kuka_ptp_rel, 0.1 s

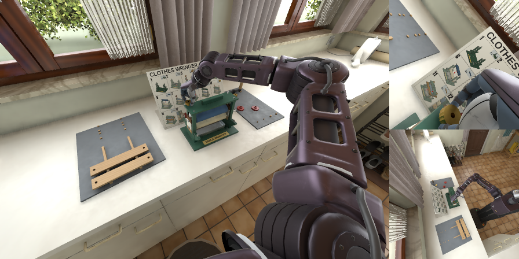R joints 112 57 -114 92 91 -49 17, 576 -250 209, 0 -1 -100, 94 33 -1, 11, tips 12 22 104, 12 55 105, 5 36 59, -8 34 52, -17 33 47. Torso joints 772. Base. Head -28 46. Camera 122 -40 560, 61 -32 -72, -47 -88 0

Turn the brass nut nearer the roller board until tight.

PTP_REL {A1 0.45, A2 -2.11, A3 -0.60, A4 1.35, A5 -5.51, A6 -5.86, A7 15.28}
GRIP(0.0)
SET_middle({middle_x 0.0, middle_y 0.0, middle_z -1.4})
